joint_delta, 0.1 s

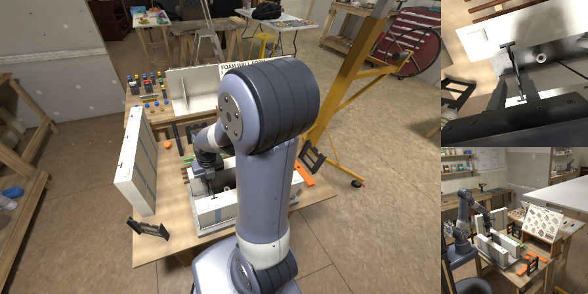R joints -6 22 112 0 47 6, 385 38 221, -1 0 -100, 0 -100 0, 32. Torso joints 475. Base. Head -20 47. Camera 16 126 821, 64 -24 -73, -35 -94 0

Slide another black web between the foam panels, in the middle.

R461452480499568484500 B500500500
